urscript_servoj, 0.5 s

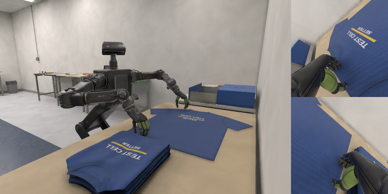R joints 61 68 -62 110 56 -66 44, 503 -323 828, -1 0 -100, 100 0 -1, 52, tips 15 14 125, 21 81 125, 4 80 125, -12 81 122, -28 82 110. L joints 94 66 -102 112 -123 58 -123, 505 293 830, -1 0 -100, -100 0 1, 52, tips 15 -14 125, 21 -80 125, 4 -81 125, -12 -81 122, -28 -82 110. Torso joints 310. Base. Camera 984 -1020 1202, -53 82 -21, 84 54 0
servoj([1.0570, 1.1931, -1.0886, 1.9276, 0.9781, -1.1488, 0.7619]) # right
rq_move(118) # right
set_thumb([0.015, 0.014, 0.125]) # right
set_index([0.021, 0.081, 0.125]) # right
set_middle([0.004, 0.080, 0.125]) # right
set_ring([-0.012, 0.081, 0.122]) # right
set_little([-0.028, 0.082, 0.110]) # right
servoj([1.6354, 1.1571, -1.7885, 1.9598, -2.1401, 1.0070, -2.1448]) # left
rq_move(118) # left
set_thumb([0.015, -0.014, 0.125]) # left
set_index([0.021, -0.080, 0.125]) # left
set_middle([0.004, -0.081, 0.125]) # left
set_ring([-0.012, -0.081, 0.122]) # left
set_little([-0.028, -0.082, 0.110]) # left
set_torso([0.310])
set_base([0.000, 0.000, 0.0000])

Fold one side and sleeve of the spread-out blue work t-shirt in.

servoj([1.0441, 1.1894, -1.0931, 1.9195, 0.9652, -1.1331, 0.7644]) # right
rq_move(117) # right
set_thumb([0.015, 0.013, 0.125]) # right
set_middle([0.004, 0.081, 0.125]) # right
servoj([1.6208, 1.1521, -1.7923, 1.9562, -2.1574, 0.9966, -2.1326]) # left
rq_move(117) # left
set_thumb([0.015, -0.013, 0.125]) # left
set_index([0.021, -0.081, 0.126]) # left
set_ring([-0.012, -0.080, 0.122]) # left
set_base([0.000, 0.000, -0.0002])
